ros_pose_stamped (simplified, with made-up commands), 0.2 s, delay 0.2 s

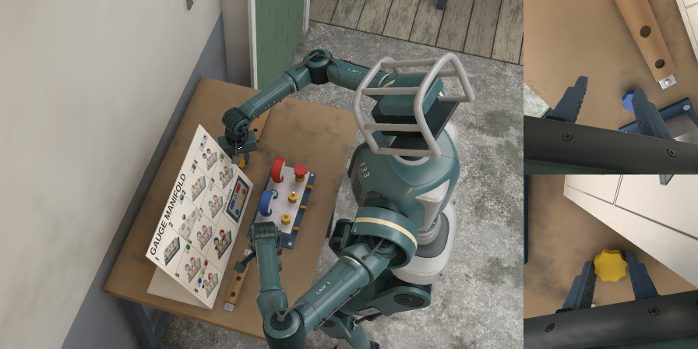R 516 -97 22, 0 1 -100, 86 51 0, 39. L 324 244 63, 0 0 -100, 70 -71 0, 56. Base. Camera 80 984 1784, 17 -51 -85, -95 -30 -1
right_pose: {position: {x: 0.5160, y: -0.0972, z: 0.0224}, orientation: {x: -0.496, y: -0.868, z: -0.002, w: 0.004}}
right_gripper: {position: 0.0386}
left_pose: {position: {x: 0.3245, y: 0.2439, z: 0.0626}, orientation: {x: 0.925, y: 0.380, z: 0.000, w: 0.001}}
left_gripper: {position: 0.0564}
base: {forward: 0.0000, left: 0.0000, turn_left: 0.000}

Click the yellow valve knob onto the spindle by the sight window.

right_pose: {position: {x: 0.5159, y: -0.0972, z: 0.0355}, orientation: {x: -0.496, y: -0.868, z: -0.003, w: 0.004}}
right_gripper: {position: 0.0282}
base: {forward: -0.0001, left: 0.0001, turn_left: 0.000}
